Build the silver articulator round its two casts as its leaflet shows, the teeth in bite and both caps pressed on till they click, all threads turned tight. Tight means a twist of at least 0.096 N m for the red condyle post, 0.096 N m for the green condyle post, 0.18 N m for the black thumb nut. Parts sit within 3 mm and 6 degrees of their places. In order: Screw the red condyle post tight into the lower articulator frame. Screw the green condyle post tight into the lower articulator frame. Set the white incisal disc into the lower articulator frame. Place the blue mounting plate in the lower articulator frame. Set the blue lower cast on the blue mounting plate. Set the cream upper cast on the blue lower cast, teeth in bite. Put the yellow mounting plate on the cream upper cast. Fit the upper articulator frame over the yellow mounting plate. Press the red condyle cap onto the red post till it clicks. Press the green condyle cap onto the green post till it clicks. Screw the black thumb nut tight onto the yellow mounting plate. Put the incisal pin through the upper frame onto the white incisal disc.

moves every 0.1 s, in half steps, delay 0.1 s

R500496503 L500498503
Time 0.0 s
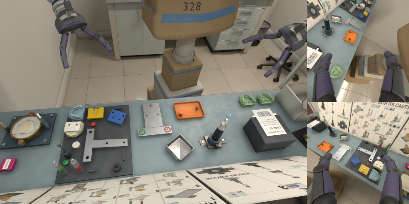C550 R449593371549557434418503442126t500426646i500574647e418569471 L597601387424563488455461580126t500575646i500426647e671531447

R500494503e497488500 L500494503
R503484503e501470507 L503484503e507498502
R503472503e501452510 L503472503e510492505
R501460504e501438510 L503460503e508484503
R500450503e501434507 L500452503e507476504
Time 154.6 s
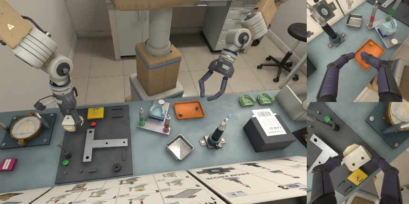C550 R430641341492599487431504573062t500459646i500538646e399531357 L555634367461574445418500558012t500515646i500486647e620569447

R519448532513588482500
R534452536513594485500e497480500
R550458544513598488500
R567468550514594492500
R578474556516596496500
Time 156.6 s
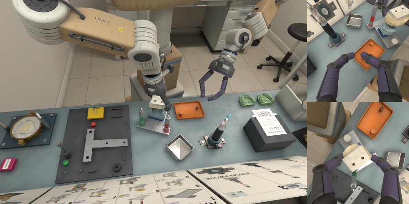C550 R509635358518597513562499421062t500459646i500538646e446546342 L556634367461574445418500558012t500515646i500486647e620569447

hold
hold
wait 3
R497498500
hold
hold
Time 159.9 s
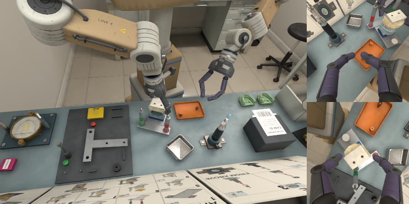C550 R508635358517598511559499419077t500453646i500547647e448546342 L556634367461574445418500558012t500515646i500486647e620569447

R445450503493474501500
R416464505489458503500
R394480504486442505500
R378490502484432507500
R374496504486428508500
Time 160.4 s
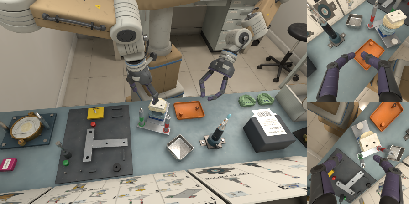C550 R492624358513599507579494440077t500453646i500547647e434538340 L556634367461574445418500558012t500515646i500486647e620569447

R375498505488428508500
R377504504490430510500
R385514504490436510500
R402530504491450508500e435488539
R424550504496466507500e452502534
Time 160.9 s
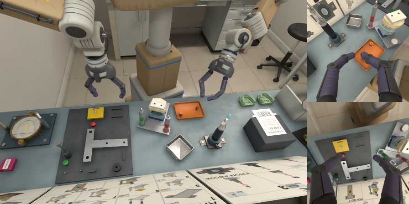C550 R460626358504600501600496498077t500453646i500547647e410533349 L555634367461574445418500558012t500515646i500486647e620569447

R446562501498482504500e470514526
R463566502e485520517
R476552504
R487532504
R494514503
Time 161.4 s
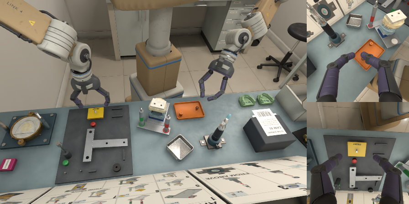C550 R446641358500600500599500514077t500453646i500547647e403536355 L555634367461574445418500558012t500515646i500486647e620569447

hold
R500498503
hold
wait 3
R504496504
hold
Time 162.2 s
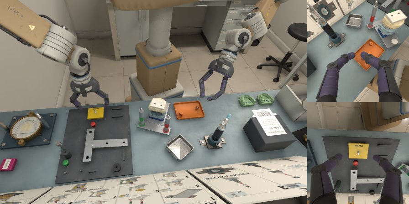C550 R445643358500600500599500514077t500453646i500547647e402537356 L555634367461574445418500558012t500515646i500486647e620569447

hold
hold
R501504501
R501512501
R501522501
R503530500501500501500
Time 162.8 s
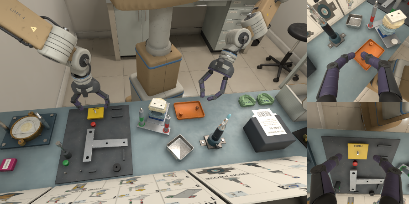C550 R445645358500600500599500514077t500453646i500547647e403538356 L555634367461574445418500558012t500515646i500486647e620569447

R501534501
R503530503
R500520503
R500510503
hold
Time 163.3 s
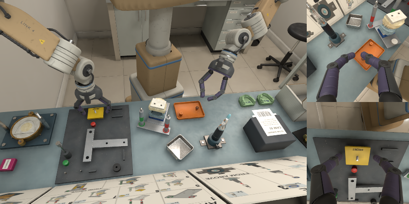C550 R445653358500600501599500514077t500453646i500547647e407542355 L555634367461574445418500558012t500515646i500486647e620569447

hold
hold
Rt500505500i500495500
hold
Ri500495500
Rt500505500i500495500
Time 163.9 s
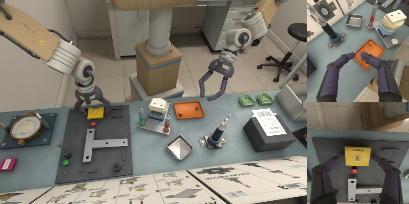C550 R445653358500600501599500514069t500457646i500543647e407543355 L555634367461574445418500558012t500515646i500486647e620569447

Rt500505500i500495500
Rt500505500i500495500
Rt500505500i500495500
Rt500500501i500499500
Rt500504499i500493499
Rt500509499i500486498
Rt500513497i500481496
hold
Rt500514497i500480496
hold
R501494501t500513498
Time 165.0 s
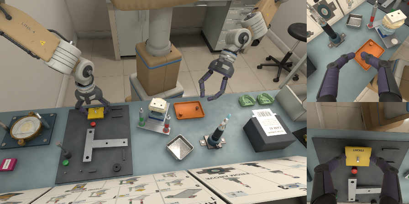C550 R445653358500600501599500514056t500463646i500536646e407543355 L555634367461574445418500558012t500515646i500486647e620569447

R501490501
R501482501
R501474504
R501474504
R501480501
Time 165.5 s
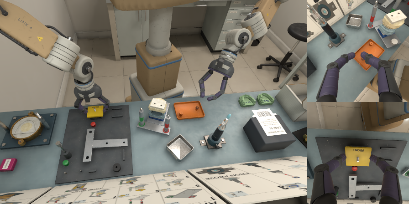C550 R445650358500600501599500514056t500463646i500536646e406541355 L555634367461574445418500558012t500515646i500486647e620569447

R501486501
hold
hold
hold
R506488500500496497500
R514474498503492494500
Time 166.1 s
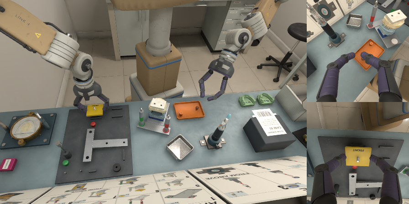C550 R446648358500600501599500514056t500463646i500536646e405540355 L555634367461574445418500558012t500515646i500486647e620569447

R527454494507486490500
R544438494509486486500
R562434502509506486500
R582434514509530489500
R597440527509558495500e552498462
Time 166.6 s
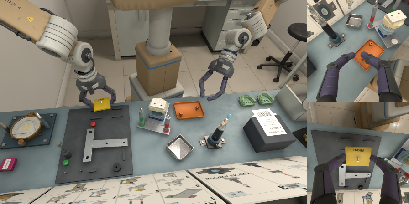C550 R457635357510599507598489516056t500463646i500536646e404535354 L555634367461574445418500558012t500515646i500486647e620569447

R608448535510576499500e578506451
R612458534510580502500
R615466529510574505500
R614482516510550507500
R617498507508530512500e649508472
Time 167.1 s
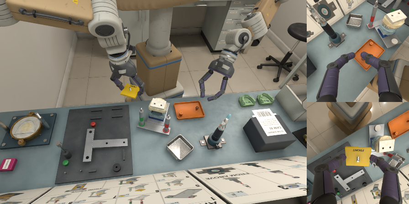C550 R485624364514599507589490456056t500463646i500536646e425537343 L555634367461574445418500558012t500515646i500486647e620569447

R610512495505508514500e655492483
R597520486500490514500e639490498
R568522482491474511500e607496509
R534518484487464507500
R510514488486466502500
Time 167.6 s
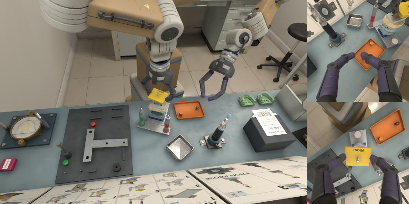C550 R509628361502600507591501459056t500463646i500536646e460537340 L556634367461574445418500558012t500515646i500486647e620568447

R499508490489474503500
hold
R497498497497496500500
hold
hold
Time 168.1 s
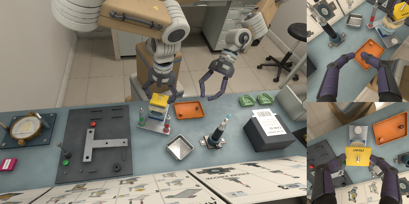C550 R509630359500600500597500474056t500463646i500536646e465537341 L556634367461574445418500558012t500515646i500486647e620568447

hold
R498498504
hold
R497498503
R496500501
R494504503
R496508504500502500500
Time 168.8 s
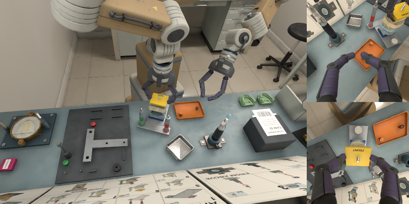C550 R509631359500600500596500474056t500463646i500536646e465537341 L556634367461574445418500558012t500515646i500486647e620568447

R497510503
R500510503
R500506503
R499502501
R499500501
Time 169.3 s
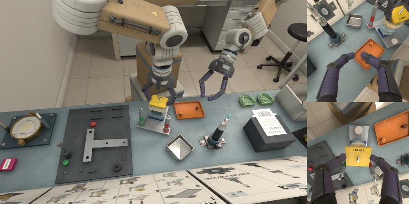C550 R508633359500600500596500473056t500463646i500536646e465539341 L556634367461574445418500558012t500515646i500486647e620568447

hold
hold
Ri500481497
Rt500500502i500493501
Rt500477501i500518502
Rt500451491i500545495
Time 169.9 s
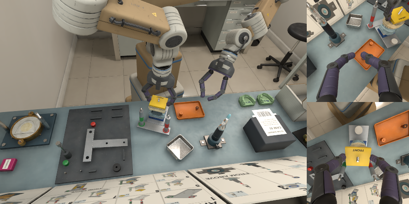C550 R509634359500600500596500473059t500461647i500537647e465539342 L556634367461574445418500558012t500515646i500486647e620568447

Rt500445483i500557486
Rt500459481i500548481
Rt500480487i500529484
Rt500491493
Ri500505496
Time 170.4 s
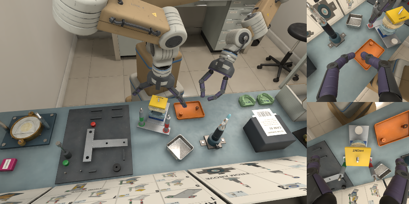C550 R508634359500600500596500473126t500401630i500600631e465539342 L556634367461574445418500558012t500515646i500486647e620568447

Rt500499498
Rt500505504i500493504
R499494501t500501500i500498501
R497486503t500503502i500494504
R496474501t500506505i500496502
R494464500497500500500t500505504
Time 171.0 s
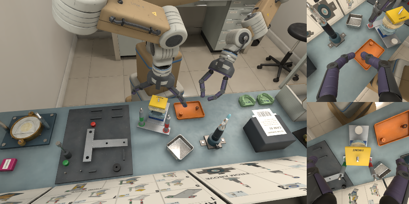C550 R508633359500600500596500473126t500401628i500598632e465539341 L556634367461574445418500558012t500515646i500486647e620568447

R482458490494496500500t500504504i500496502e495452486
R465454478492492500500t500501501i500499501e485444484
R442464462486484502500t500505503i500493504e459456483
R421476448480478505500t500502501i500498501e440472486
R407488439474474505500t500505503i500492504e431480491
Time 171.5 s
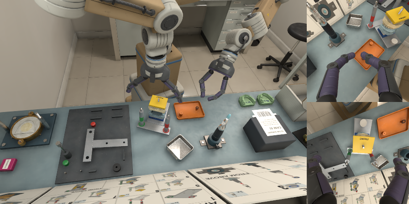C550 R501623354500600493598498479126t500408634i500592635e460529338 L556634367461574445418500558012t500515646i500486647e620569447

R399494434471472508500t500499500i500501499
R397500432470470509500
R406506435471472511500
R418524445476478509500
R430544456483486508500
